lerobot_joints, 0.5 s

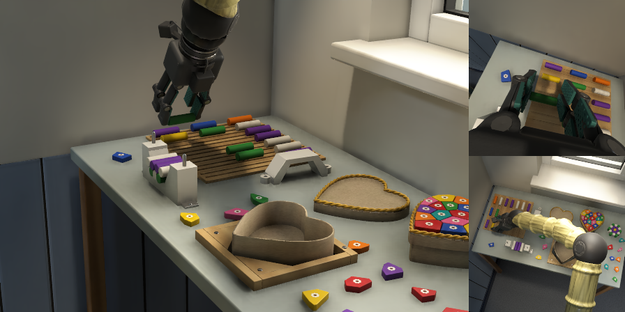R joints 120 20 34 95 -22 -18 129, 841 -3 892, 24 53 -82, 93 -38 3, 49. Torso joints 616. Camera -123 -899 1295, 73 58 -35, 63 -78 1
{"j1.pos": 119.9, "j2.pos": 20.2, "j3.pos": 34.2, "j4.pos": 95.5, "j5.pos": -22.0, "j6.pos": -17.5, "j7.pos": 129.1, "grip.pos": 44, "t1.pos": 616.1}

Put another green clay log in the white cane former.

{"j1.pos": 128.7, "j2.pos": 28.4, "j3.pos": 28.4, "j4.pos": 110.2, "j5.pos": -24.8, "j6.pos": -14.2, "j7.pos": 129.1, "grip.pos": 43, "t1.pos": 615.5}
